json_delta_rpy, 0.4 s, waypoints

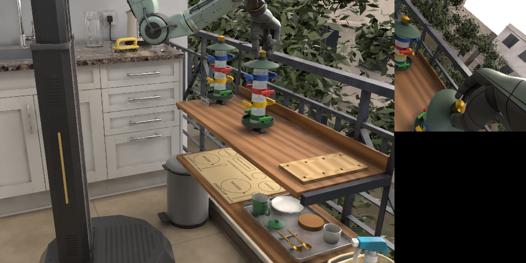R 614 -78 304, 0 -1 -100, 83 56 0, 35, tips 19 29 148, 30 83 150, 8 83 150, -13 48 80. Base. Camera 78 -1511 570, 19 91 -36, 98 -20 1

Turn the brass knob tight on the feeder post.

{"arm": {"position": {"x": 0.5, "y": -0.4, "z": 0.8}, "rotation": {"roll": 0.3, "pitch": -0.1, "yaw": 12.6}, "thumb": {"thumb_x": 0.3, "thumb_y": 0.5, "thumb_z": 0.1}, "index": {"index_x": 0.0, "index_y": -0.1, "index_z": 0.0}, "middle": {"middle_x": 0.0, "middle_y": -0.4, "middle_z": 0.1}, "ring": {"ring_x": -0.5, "ring_y": 0.0, "ring_z": -0.2}}, "base": {"forward": 0.1, "left": 0.0, "turn_left": 0.0}}
